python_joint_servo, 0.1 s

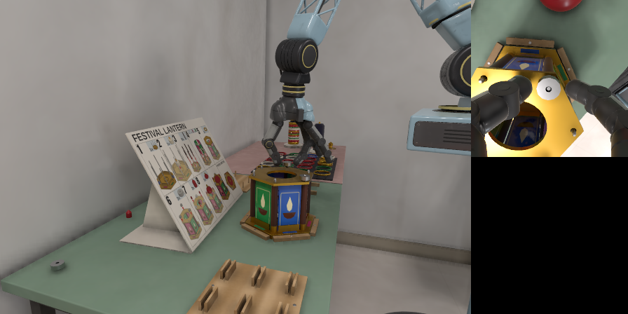R joints -11 26 28 133 -41 29 -152, 465 243 168, 9 -9 -99, -70 -71 0, 35, tips 0 -30 176, 30 112 167, 0 27 178, -30 113 166. Torso joints 567. Camera 108 1027 357, 55 -81 -21, -83 -57 0
arm.servo_j([-0.190, 0.456, 0.481, 2.316, -0.721, 0.506, -2.658])
arm.gripper.move(0.035)
arm.move_thumb(0.000, -0.030, 0.176)
arm.move_index(0.030, 0.112, 0.167)
arm.move_middle(0.000, 0.027, 0.178)
arm.move_ring(-0.030, 0.113, 0.166)
torso.move(0.567)

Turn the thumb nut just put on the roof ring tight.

arm.servo_j([-0.174, 0.454, 0.491, 2.318, -0.710, 0.502, -2.674])
arm.gripper.move(0.034)
arm.move_thumb(0.000, -0.029, 0.176)
arm.move_index(0.030, 0.123, 0.158)
arm.move_ring(-0.030, 0.124, 0.158)
